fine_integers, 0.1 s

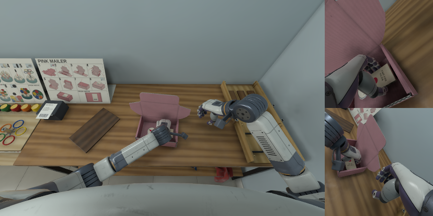R 435 -199 1002, 0 0 -100, 83 56 0, 31, tips 15 24 124, 21 70 125, 4 70 125, -13 70 122, -28 72 109. L 456 -24 813, 0 0 -100, -99 13 0, 54, tips 15 -11 124, 21 -80 125, 4 -80 125, -13 -80 122, -27 -75 109. Base. Head 0 54. Camera 123 0 1526, 58 0 -81, 0 -100 0
43464,-19908,100222,-14679,-27739,-26,3119,1517,2364,12420,2111,6988,12525,387,6978,12533,-1268,6999,12168,-2771,7249,10929,45586,-2420,81292,-20718,23591,-7,5389,1456,-1082,12416,2095,-7953,12544,420,-7990,12529,-1268,-8020,12168,-2717,-7548,10909,0,0,0,-14,9506

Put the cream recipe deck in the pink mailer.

43456,-19911,100226,-14680,-27739,-26,3297,1459,2252,12419,2109,7084,12525,389,7077,12531,-1266,7092,12165,-2770,7345,10928,45578,-2445,81321,-20695,23618,-32,5821,1453,-824,12419,2106,-8303,12550,421,-8339,12533,-1268,-8368,12167,-2717,-7898,10909,-1,3,-1,-41,9499
